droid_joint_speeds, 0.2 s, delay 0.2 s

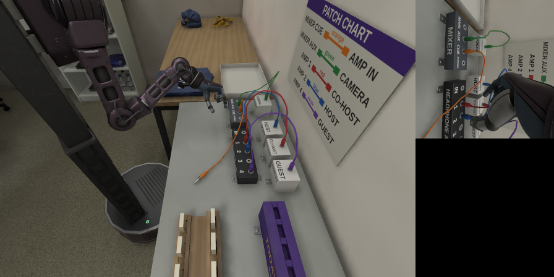R joints -9 5 14 127 -26 -79 -19, 357 -359 173, -15 -64 -76, 98 -19 -3, 28, tips 13 11 105, 13 67 105, 5 37 63, -9 34 55, -18 33 50. Torso joints 813. Base. Camera -52 -793 630, 43 54 -72, 75 -66 -4

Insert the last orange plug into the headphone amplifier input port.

[0.02, -0.25, 0.32, -0.11, -0.44, -0.03, 0.26, 0.66, 0.000, 0.000, 0.000, 0.000, 0.000, 0.000, 0.000, 0.000, 0.000, 0.000, 0.000, 0.000, 0.000, 0.000, 0.000, -0.001, 0.000, 0.000, 0.00]
